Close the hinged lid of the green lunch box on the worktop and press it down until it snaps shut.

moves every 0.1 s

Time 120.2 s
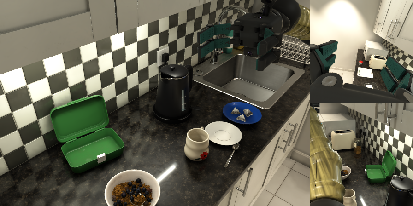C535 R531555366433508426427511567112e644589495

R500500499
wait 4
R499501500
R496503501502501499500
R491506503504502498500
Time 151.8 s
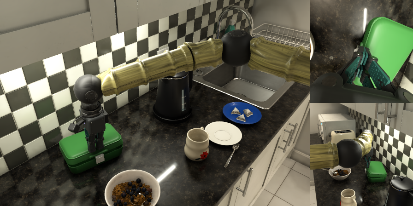C535 R448667421497600502444497583000e562592455

hold
hold
hold
hold
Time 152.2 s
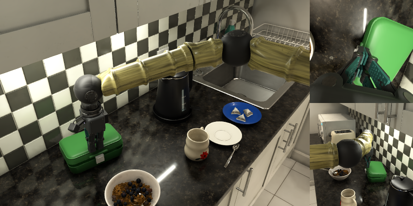C535 R448667421497600502444497583000e562592455

hold
hold
hold
hold
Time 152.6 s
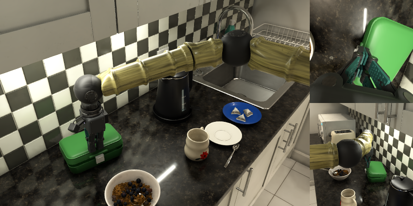C535 R448667421497600502444497583000e562592455

hold
hold
hold
hold
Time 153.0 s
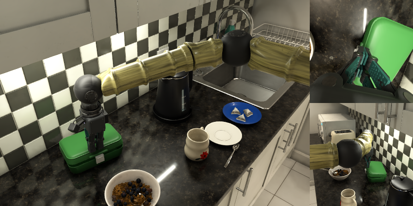C535 R448667421497600502444497583000e562592455

hold
hold
hold
hold
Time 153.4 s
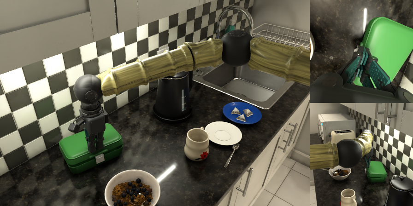C535 R448667421497600502444497583000e562592455

hold
hold
hold
hold
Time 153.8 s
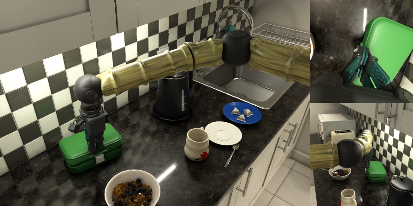C535 R448667421497600502444497583000e562592455

hold
hold
hold
hold
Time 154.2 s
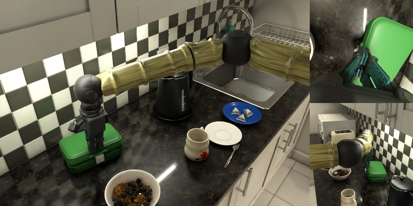C535 R448667421497600502444497583000e562592455

hold
hold
hold
hold
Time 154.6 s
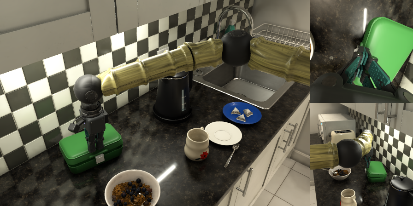C535 R448667421497600502444497583000e562592455

hold
hold
hold
hold
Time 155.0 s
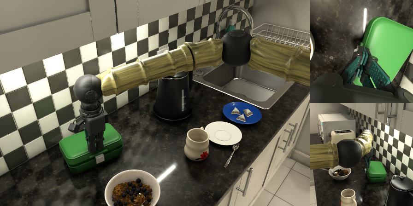C535 R448667421497600502444497583000e562592455

hold
hold
hold
hold
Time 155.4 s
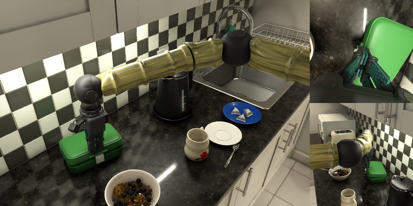C535 R448667421497600502444497583000e562592455

hold
hold
hold
hold
